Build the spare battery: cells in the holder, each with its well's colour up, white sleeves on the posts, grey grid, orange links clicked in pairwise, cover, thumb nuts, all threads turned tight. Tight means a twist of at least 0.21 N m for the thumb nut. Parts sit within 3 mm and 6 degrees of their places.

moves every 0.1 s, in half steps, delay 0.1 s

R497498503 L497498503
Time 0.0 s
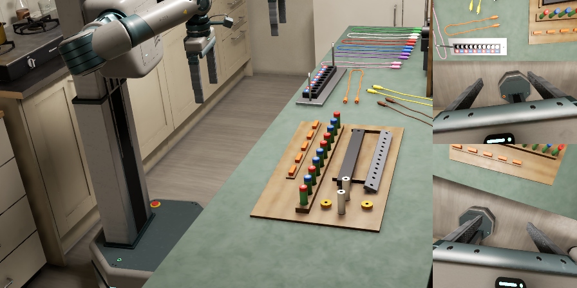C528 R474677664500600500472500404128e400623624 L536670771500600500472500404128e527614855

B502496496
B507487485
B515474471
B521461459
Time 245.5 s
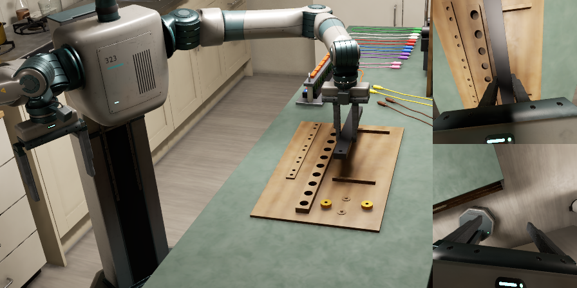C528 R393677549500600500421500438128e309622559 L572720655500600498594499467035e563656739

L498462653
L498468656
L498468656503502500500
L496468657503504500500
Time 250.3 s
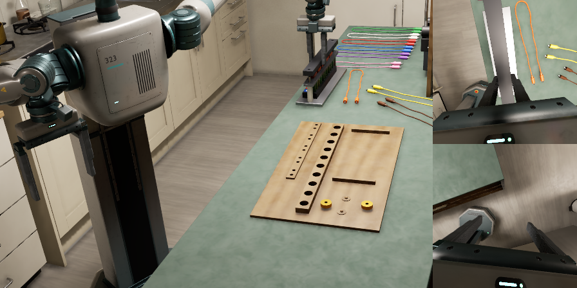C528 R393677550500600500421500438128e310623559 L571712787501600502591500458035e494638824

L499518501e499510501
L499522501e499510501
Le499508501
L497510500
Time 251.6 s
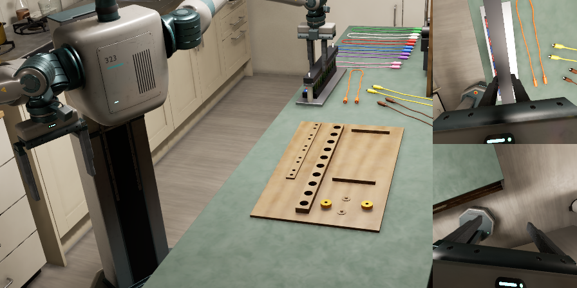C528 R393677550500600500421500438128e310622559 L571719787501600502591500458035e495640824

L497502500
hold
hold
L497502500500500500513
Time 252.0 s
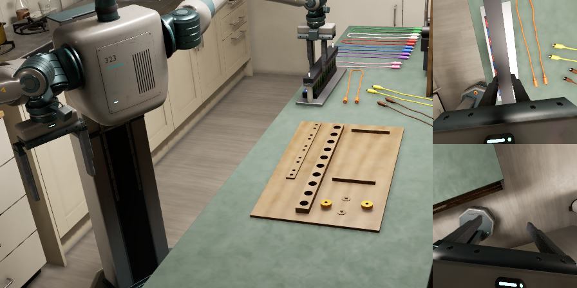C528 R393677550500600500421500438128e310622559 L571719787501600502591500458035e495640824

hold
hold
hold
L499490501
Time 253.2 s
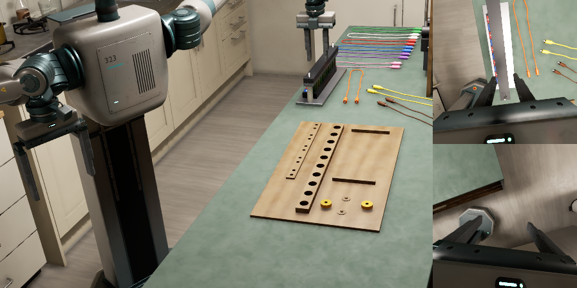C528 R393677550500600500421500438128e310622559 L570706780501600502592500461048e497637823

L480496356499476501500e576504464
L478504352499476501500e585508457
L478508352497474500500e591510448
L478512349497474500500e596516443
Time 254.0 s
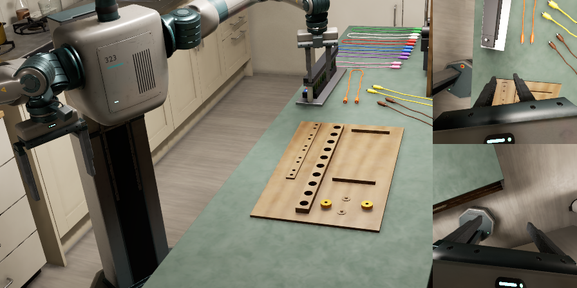C528 R393677550500600500421500438128e310622559 L564707731500600502599500489048e524639807

L478510352500476500500
L478510352500476500500
L480510351499476501500
L480510351497474500500
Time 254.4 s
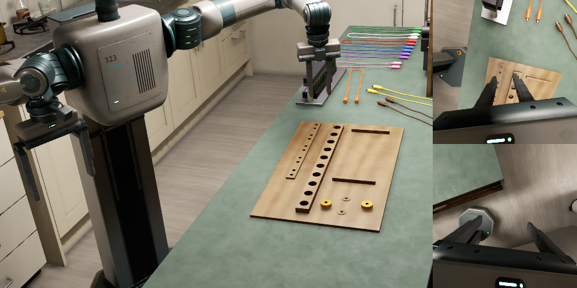C528 R393677550500600500421500438128e310622559 L561709707500600502600500502045e541643791

L478512349497474500500
L477512351499474499500
L478512352499474499500
L480512351499474499500e556524352
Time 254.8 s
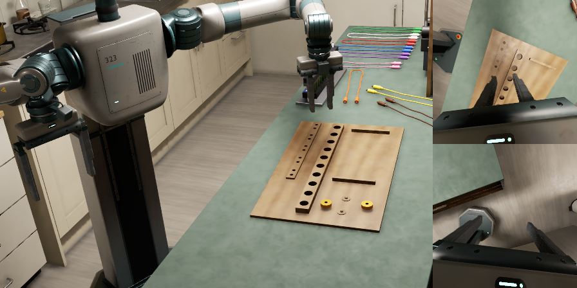C528 R393677550500600500421500438128e310622559 L558711684500600502599500517045e554648770

L480510351497476500500
L480510351499476499500
L480510351499476499500
L478510352499474499500
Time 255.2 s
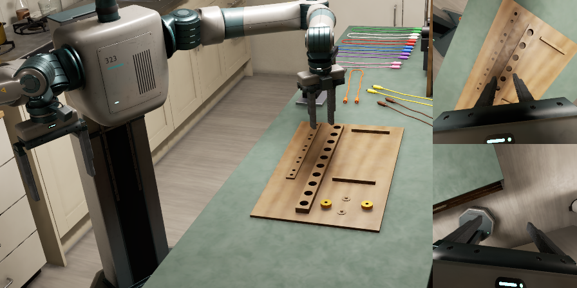C528 R393677549500600500421500438128e310623559 L556713660500600502595500530045e562652747

L478510352499474499500
L478510352497474500500
L480512351497476497500
L480512351497476497500
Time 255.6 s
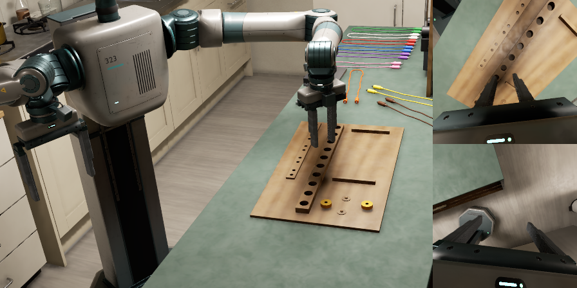C528 R393677549500600500421500438128e310623559 L552715636499600501590500543045e565655722

L480514351497476497500e477506353
L481520355499474499500
L481530358497474500500
L483544373497478500500
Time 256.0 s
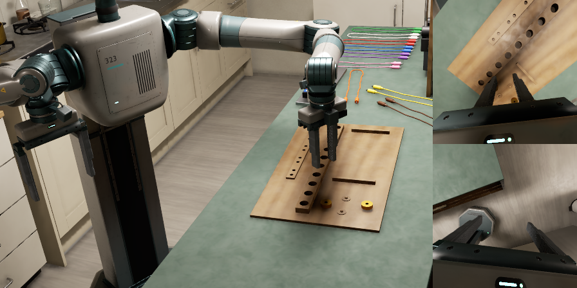C528 R393677549500600500421500438128e310622559 L550718612500600501583500555045e562656699

L486558398499482499500
L491562431497488497500
L496560460
L500544483
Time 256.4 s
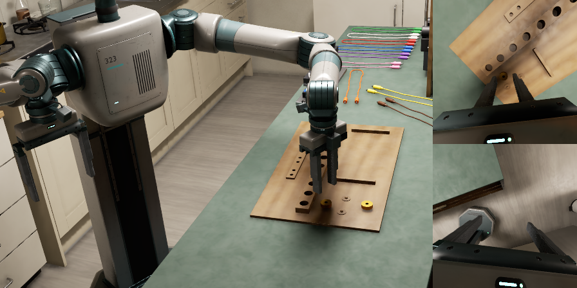C528 R393677549500600500421500438128e309622559 L547726596500600501578499563045e556660682

L500528494
hold
hold
hold
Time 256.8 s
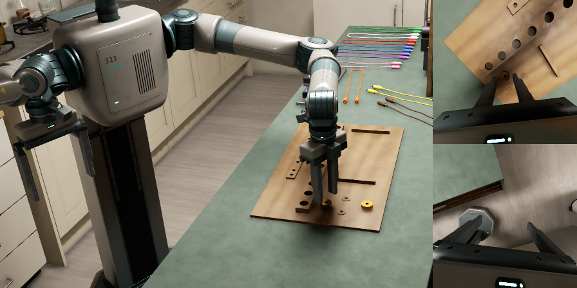C528 R393677549500600500421500438128e309623559 L547731595500600500577500563045e554663680

hold
hold
hold
L502498504
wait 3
L502512504
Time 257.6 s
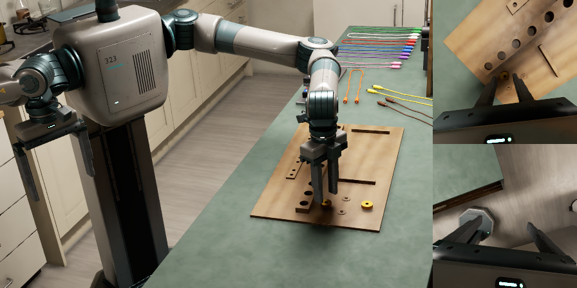C528 R393677549500600500421500438128e309623559 L547731595501600500577500563045e554663680

L502526504
L502536504
L500534503
L500524503
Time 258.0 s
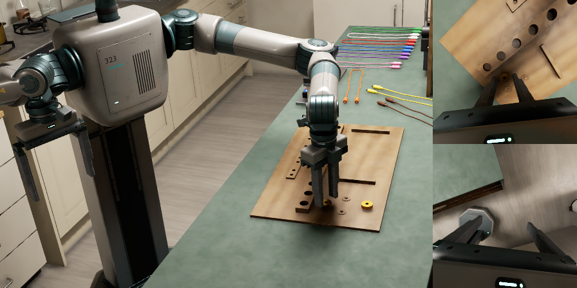C528 R393677549500600500421500438128e309623559 L548735595500600500577500563045e554665680

L500512503500500500500
hold
L500500503500500500460
L500498503500500500460
L500498503500500500460
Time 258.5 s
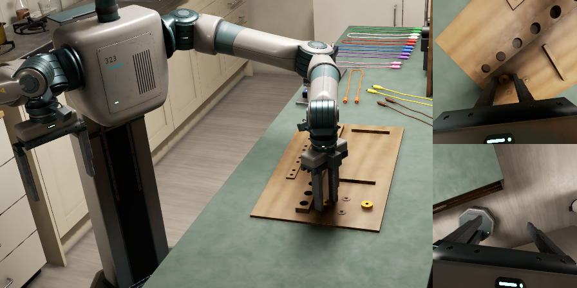C528 R393677549500600500421500438128e309623559 L548738595500600500577500563045e554666680

hold
hold
L500498503500500500460
hold
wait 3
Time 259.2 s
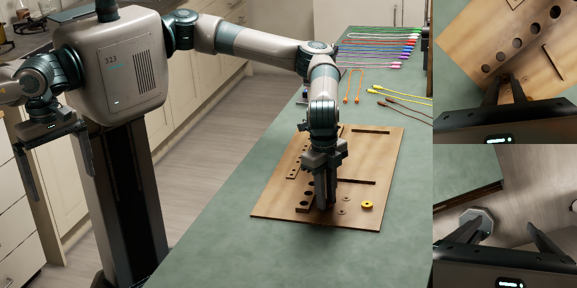C528 R393677549500600500421500438128e309623559 L548738595500600500577499563029e554666680

L500482503
L499464504
L502442516500494500500
L502430532500486500500
L504428554500472500500
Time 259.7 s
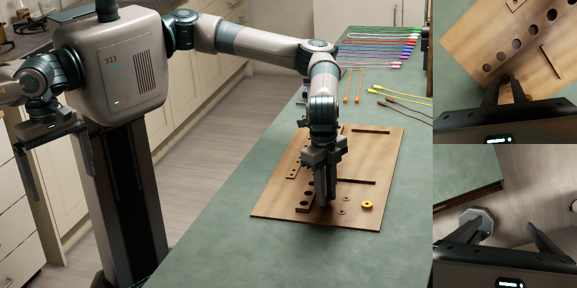C528 R393677549500600500421500438128e309623559 L548734595501600500577499564029e554664680

L506434572499462501500
L508446585499454501500
L506456595501450501500
L506466600501448501500
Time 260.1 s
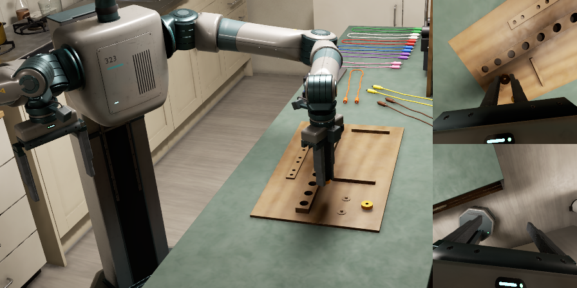C528 R393677549500600500421500438128e309623559 L549723605501600499565500576029e559660690

L508472602501448501500
L508476602501448501500
L507478603501448501500
L507478603501448501500
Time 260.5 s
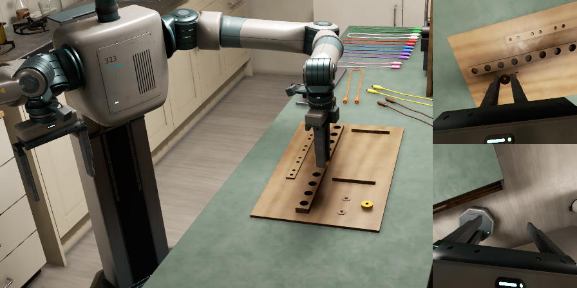C528 R393677549500600500421500438128e309623559 L550718620500600500540500591029e563659704

L507478603500448500500
L508478602500448500500
L507480603501448501500
L507478603501448501500
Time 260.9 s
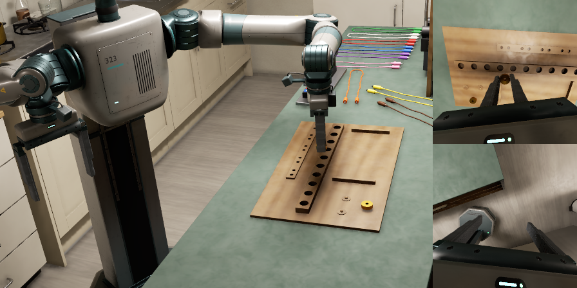C528 R393677549500600500421500438128e309623559 L551715636500600499513500599029e564657720

L508478602501448501500
L508480602501448501500
L507480603501450501500e488480596
L507480603500450500500e484478598
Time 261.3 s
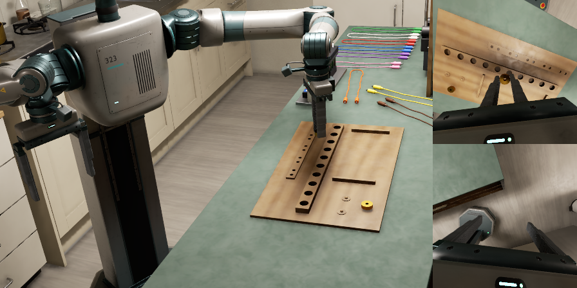C528 R393677549500600500421500438128e310623559 L552712652500600500484500599029e564655736

L507478603500448500500e480478599
L507478603500448500500e475480598
L506478600501448501500e472478598
L506480600501448501500
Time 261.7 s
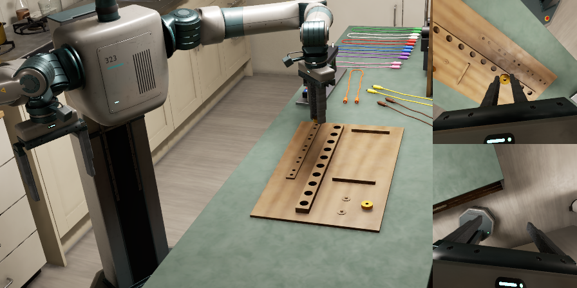C528 R393677550500600500421500438128e310622559 L554709668500600499457501590029e561652752

L506480600501448501500
L507478603501448499500
L507478603501448499500
L505478602500448500500
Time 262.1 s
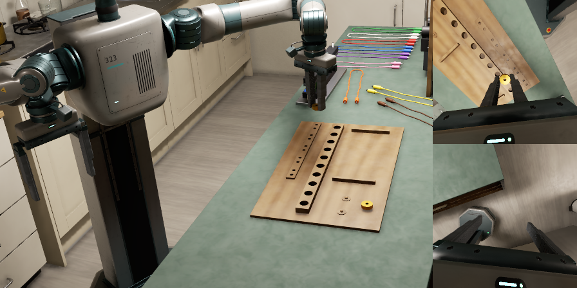C528 R393677550500600500421500438128e310622559 L555706683500600500434500575029e555648768

L506478600500448500500
L506478600501450501500
L507480603501450501500
L507480603501448501500e437484583
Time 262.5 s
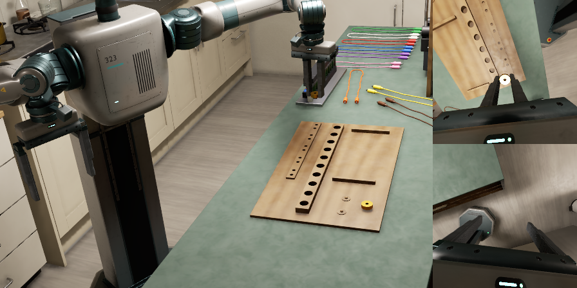C528 R393677550500600500421500438128e310622559 L556703699500600500415500553029e546644784

L505480602500448500500
L505478602500448500500
L506478600501448499500
L506478600501448499500
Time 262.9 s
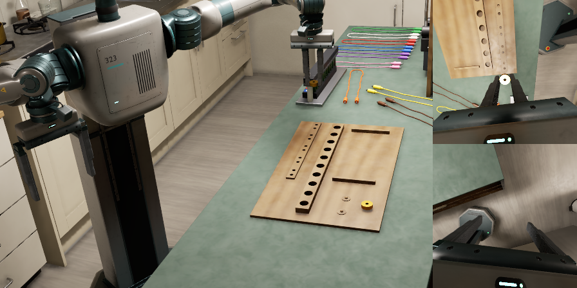C528 R393677550500600500421500438128e310622559 L557700715500600500404500527029e535641797

L506478600500448500500
L505478602500448500500
L507480603500448500500
L507482603501448499500e426492551
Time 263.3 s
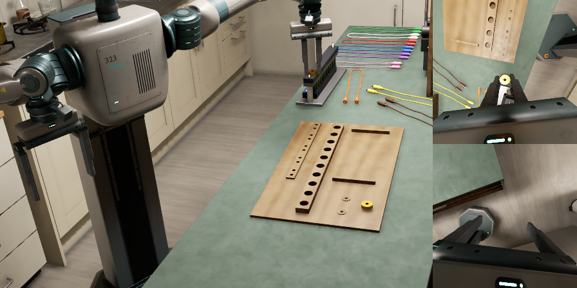C528 R393677550500600500421500438128e310622559 L559697731500600499400500499029e523638808

L507488603501448501500
L505496602501448501500
L505508599501450501500
L505522585501460499500
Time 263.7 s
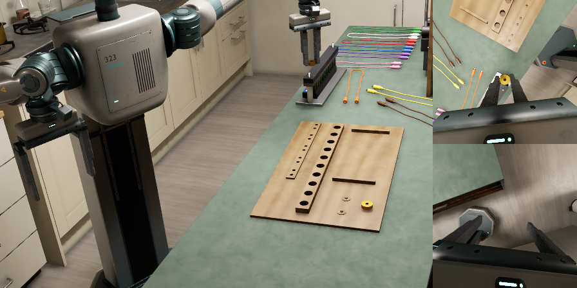C528 R393677550500600500421500438128e310622559 L560695747499600500404499471029e511637816

L503534569501472499500
L501538545
L499536527
L499526513
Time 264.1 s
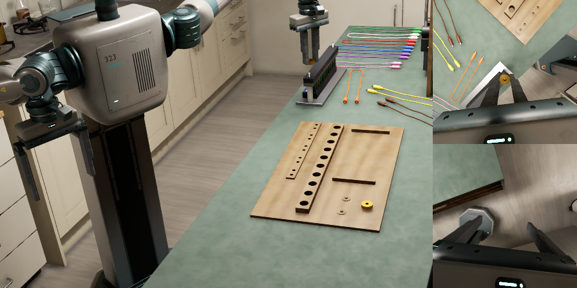C528 R393677550500600500421500438128e310622559 L561700759500600500411500454029e503636820

L499514504
L499506501
hold
hold
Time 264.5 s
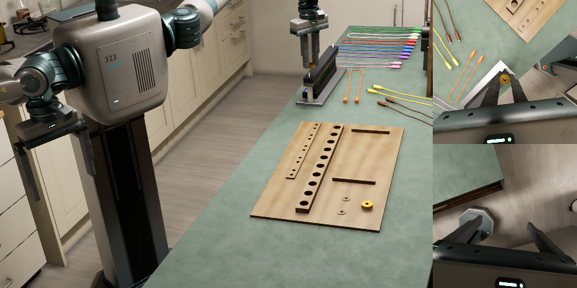C528 R393677550500600500421500438128e310622559 L561703760500600500412500453029e502635821

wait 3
L497498500
L496498499
hold
L496498499
hold
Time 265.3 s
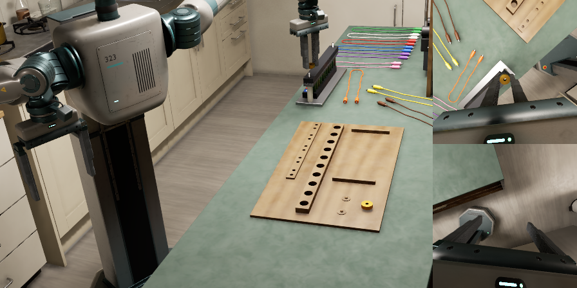C528 R393677550500600500421500438128e310622559 L561703760500600500412500453029e502635821

hold
hold
L495504509e494510503
L492512514e485506507
L491516519e480506509
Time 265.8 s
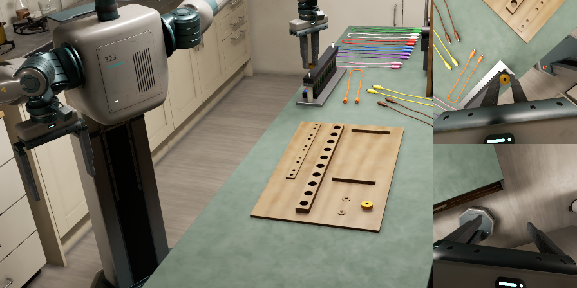C528 R393677550500600500421500438128e310622559 L561703760500600500412500453029e502636821

L491518519500498500500e486506506
L493516513e489504506
L496514507
L497512503
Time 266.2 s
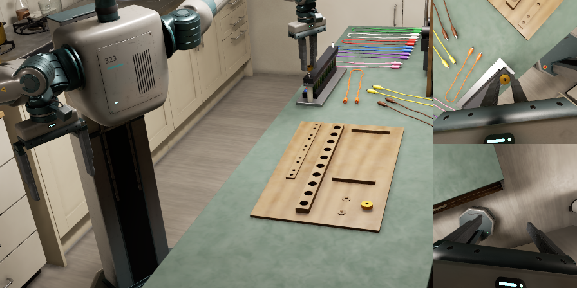C528 R393677550500600500421500438128e310623559 L559707763500600500412500452029e499637822

L497510500
L497508500
L497508500
L499510501
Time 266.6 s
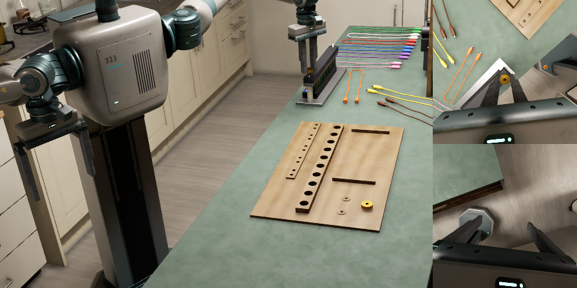C528 R393677550500600500421500438128e310623559 L559708763500600500412500452029e499637822

L499514501
L499514501
L499514501500508500500
L499508501500544500500
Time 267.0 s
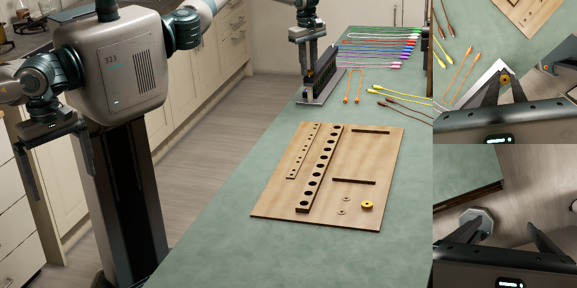C528 R393677550500600500421500438128e310623559 L559711763500600500412500452029e499637822

L497504500499586499500e501506499
L497502500499620499500
L497502500500636500500e497508503
L497502500500642500500
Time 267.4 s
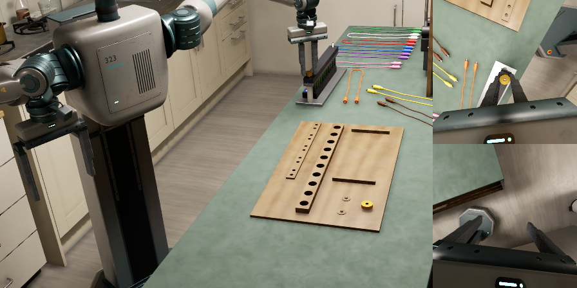C528 R393677550500600500421500438128e310622559 L559712763500600500400500495029e499637822

L496500502500644500500e499510501
L496500502500644500500
L496500502500644500500e499510501
L496500502499644501500
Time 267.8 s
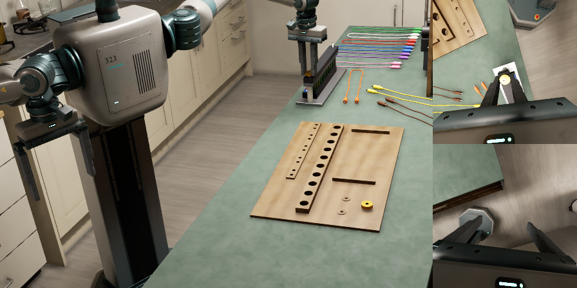C528 R393677550500600500421500438128e310623559 L559712763500600501425500566029e499638822

L496500502499644501500e499508501
L496500502499646501500
L496500502500644500500e500508500
L496500502500644500500
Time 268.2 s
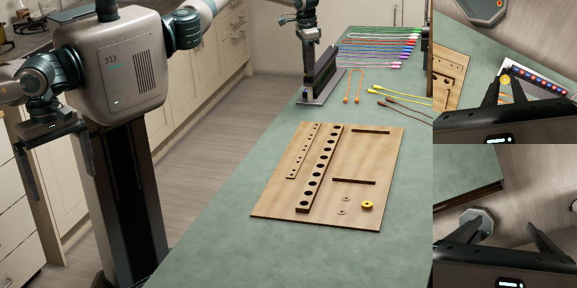C528 R393677550500600500421500438128e310623559 L560712763500600500494500600029e499639822

L496500502500644500500e500506500
L494500503499644501500
L494500503500644500500e501508499
L496500504500644500500
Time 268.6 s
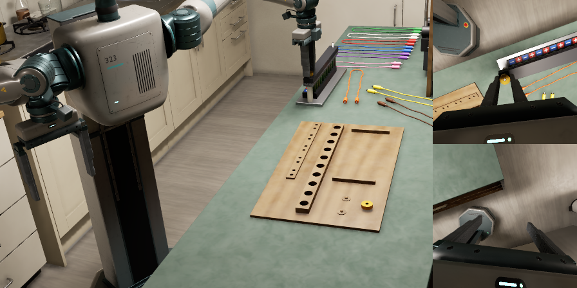C528 R393677550500600500421500438128e310622559 L560712763501600500566500575029e499639822

L497500503501644501500e504506498
L497500503501644501500
L497500503501644501500e504508498
L497500503500644500500
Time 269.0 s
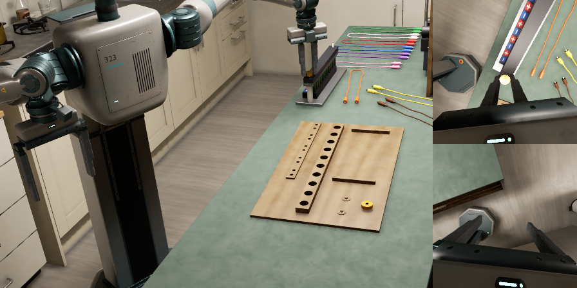C528 R393677550500600500421500438128e310622559 L559712763500600500600500507029e498640822

L497500503500644500500e500506500
L497500503500644500500
L497500503501644501500e503502500
L499500501500644500500
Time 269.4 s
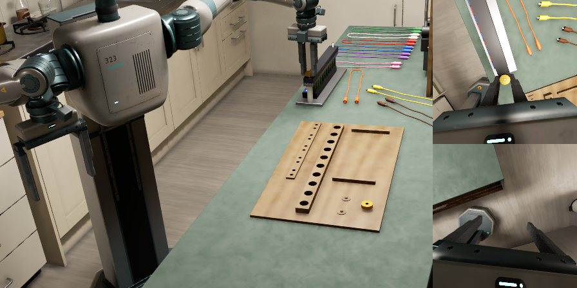C528 R393677550500600500421500438128e310623559 L559712763500600499576499435029e498641822

L499500501500644500500e504506498
L499500501500644500500
L499500501501644499500e506508497
L499500501501644499500
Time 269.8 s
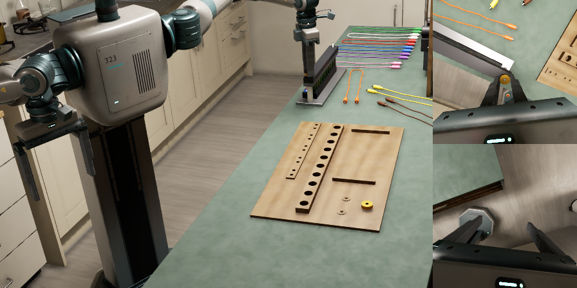C528 R393677550500600500421500438128e310622559 L559712763500600499508499400029e499641822

L499500501500638500500e504508498
L499500501500602500500
hold
hold
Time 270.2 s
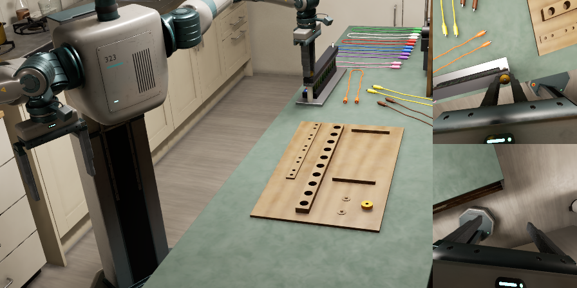C528 R393677550500600500421500438128e310622559 L559712763500600500443500418029e499642822

hold
hold
hold
L499500501500454500510
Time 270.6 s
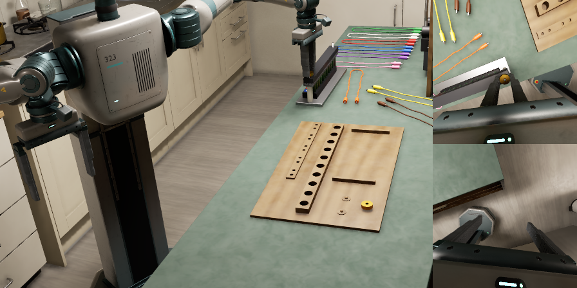C528 R393677550500600500421500438128e310622559 L559712763500600500439500421029e499642822

L499500501500408500500e501496499
L499500501500370500500
L499498501500354500500e501500499
L499496501501350499500
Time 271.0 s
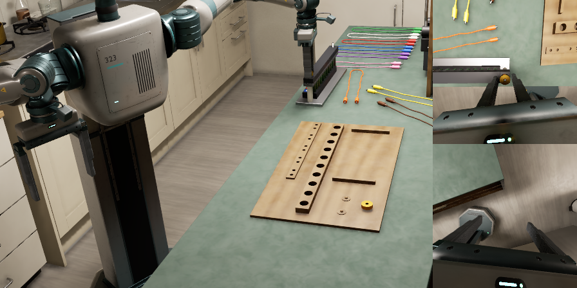C528 R393677550500600500421500438128e310622559 L560712763500600500481500402039e499641822

L499496501500348500500e500500500
L499498501500346500500
L499498501500346500500e499500501
L497498503500346500500
